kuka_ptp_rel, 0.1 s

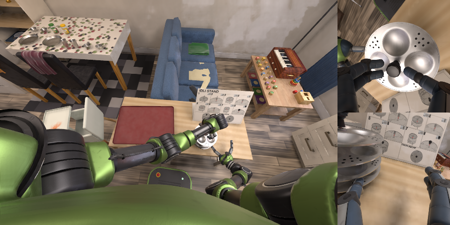R joints 61 -7 62 59 -91 -43, 400 -348 70, 95 12 -28, 20 -93 30, 126, tips 0 -75 146, 12 74 147, -12 74 147. L joints -52 32 50 -26 -85 -83, 437 -218 146, -18 -16 -97, 72 65 -24, 36, tips 0 27 130, 12 -26 131, -12 -26 130. Torso joints 798. Base. Camera 96 8 1006, 48 7 -87, 14 -99 0

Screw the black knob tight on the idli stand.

L: PTP_REL {A1 0.18, A2 0.58, A3 -1.05, A4 2.78, A5 -3.68, A6 10.91}
